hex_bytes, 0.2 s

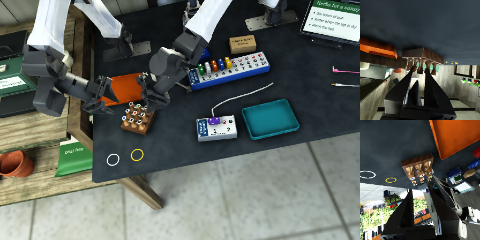R -294 641 415, 69 72 -4, 22 -16 96, 38. L -196 692 438, -79 55 -26, 32 0 -95, 30. Camera 743, -11 87 48, 99 13 0

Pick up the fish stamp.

8008008008008008007E9800800800800800800B50
